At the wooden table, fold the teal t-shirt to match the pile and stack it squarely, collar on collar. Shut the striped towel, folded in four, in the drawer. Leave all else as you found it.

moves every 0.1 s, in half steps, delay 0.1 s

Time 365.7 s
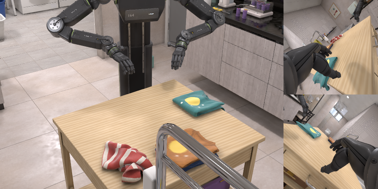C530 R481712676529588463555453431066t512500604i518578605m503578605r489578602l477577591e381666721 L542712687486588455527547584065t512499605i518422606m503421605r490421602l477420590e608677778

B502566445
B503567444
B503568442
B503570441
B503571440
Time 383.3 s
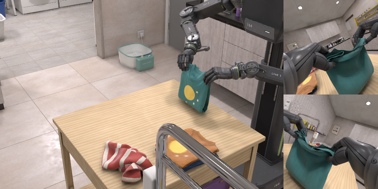C530 R552694648493574433449440439004t513533604i517549606m503549604r489544602l477545592e567665766 L572694618436574521576560522005t513469604i518451606m503452606r490456603l476456592e689682592

R483456489504500493500 L484456487504500493500l500501500
R487456491504500493500 L487458491504500493500
R489458492 L488458493504500493500
R491460495505500496500t502522490 L491460495
R493464496505500496500e482458491 L494462495503500495500
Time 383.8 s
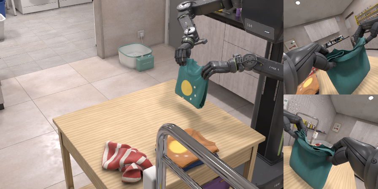C530 R549685645497576435446444437004t513533604i517549606m503549604r489544602l477545592e562657763 L568686616440576523580555524005t513469604i518451606m503452606r489457603l476457592e683675586

R495464497 L496464495
R496466498502500496500 L497466496504500497500
R496468498502500496500 L496468498
R498470499 L498470499
R498472499 L498474499501500498500
